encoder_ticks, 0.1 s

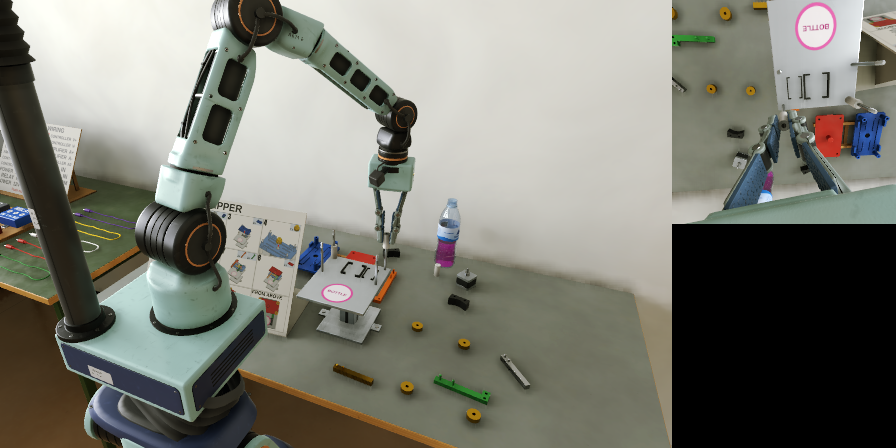R joints 10 24 -24 106 12 53 -50, 434 -227 240, 0 1 -100, -17 98 1, 15. Torso joints 372. Base. Camera -459 -486 743, 81 35 -46, 40 -92 0
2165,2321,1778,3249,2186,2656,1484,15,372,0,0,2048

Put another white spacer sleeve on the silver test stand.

2174,2345,1788,3265,2199,2616,1473,7,372,0,0,2048
